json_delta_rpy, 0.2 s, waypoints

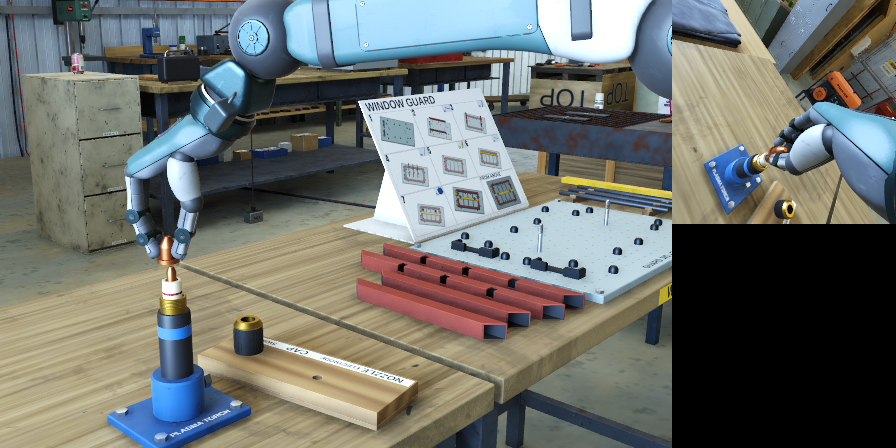R 689 219 199, 0 0 -100, 95 31 0, 9, tips 15 35 125, 21 60 125, 4 59 126. Camera 80 703 420, 61 -75 -25, -78 -63 0

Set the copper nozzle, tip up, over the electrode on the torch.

{"arm": {"position": {"x": -0.6, "y": -1.7, "z": -8.7}, "rotation": {"roll": 0.1, "pitch": 0.0, "yaw": 0.0}, "grip": 0.00, "thumb": {"thumb_x": 0.3, "thumb_y": 7.9, "thumb_z": -2.1}, "index": {"index_x": -0.8, "index_y": -3.6, "index_z": -0.7}, "middle": {"middle_x": -0.3, "middle_y": -1.1, "middle_z": -0.4}}}
